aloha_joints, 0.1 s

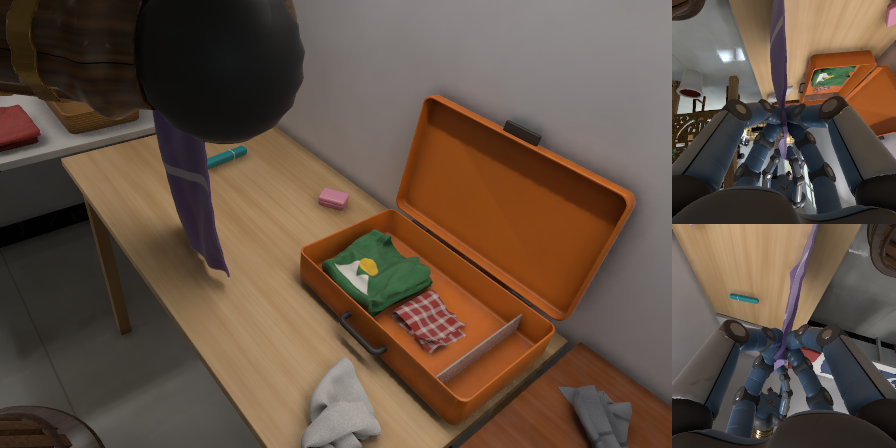R joints 51 91 -97 122 90 -52 -78, 612 -50 426, 13 49 -86, -86 49 15, 6, tips 0 -14 175, 10 3 174, 0 11 175, -11 -4 173. L joints 68 72 -91 118 95 -66 -91, 607 166 398, 9 -62 -78, 74 57 -36, 5, tips 0 13 175, 11 -1 174, 2 -12 174, -11 4 174. Torso joints 501. Base. Camera 242 -866 850, 53 59 -61, 78 -62 8
[1.196, 1.250, -1.584, 2.059, 1.661, -1.149, -1.589, 0.02, 0.000, 0.013, 0.175, 0.011, -0.001, 0.174, 0.002, -0.012, 0.174, -0.011, 0.004, 0.174, 0.888, 1.592, -1.699, 2.121, 1.563, -0.915, -1.361, 0.03, 0.000, -0.014, 0.175, 0.010, 0.003, 0.174, 0.000, 0.011, 0.175, -0.011, -0.004, 0.173, 0.501, 0.000, 0.000, 0.000]

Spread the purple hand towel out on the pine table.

[1.176, 1.303, -1.580, 2.091, 1.630, -1.147, -1.512, 0.00, 0.000, -0.001, 0.166, -0.010, 0.000, 0.159, 0.000, 0.011, 0.159, 0.009, 0.000, 0.159, 0.910, 1.573, -1.701, 2.124, 1.572, -0.905, -1.283, 0.00, 0.000, 0.001, 0.166, -0.011, 0.000, 0.159, 0.000, -0.012, 0.158, 0.010, 0.000, 0.158, 0.500, 0.000, 0.000, 0.000]
